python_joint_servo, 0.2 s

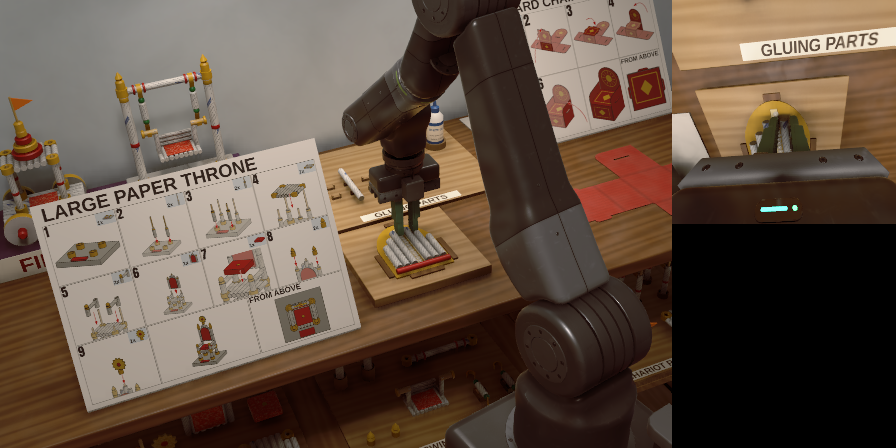R joints 0 39 92 0 49 11, 531 -62 820, 0 0 -100, -18 -98 0, 16. Torso joints 370. Base. Camera -441 573 1628, 73 -38 -56, -50 -86 -8
arm.servo_j([-0.006, 0.676, 1.607, 0.000, 0.859, 0.184])
arm.gripper.move(0.016)
torso.move(0.370)
base.move(0.000, 0.000, 0.000)

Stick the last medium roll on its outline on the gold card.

arm.servo_j([-0.006, 0.670, 1.606, 0.000, 0.866, 0.183])
